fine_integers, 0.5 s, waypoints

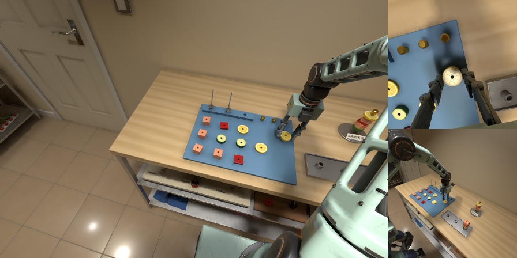R 546 -78 53, 1 0 -100, 3 -100 0, 45. Base. Camera -7 157 658, 60 18 -78, 28 -96 0
54557,-7839,5293,-31384,-434,-106,4479,0,0,0

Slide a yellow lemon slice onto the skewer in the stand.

52374,-18009,10227,-31379,-435,-89,4284,-16,-6,0
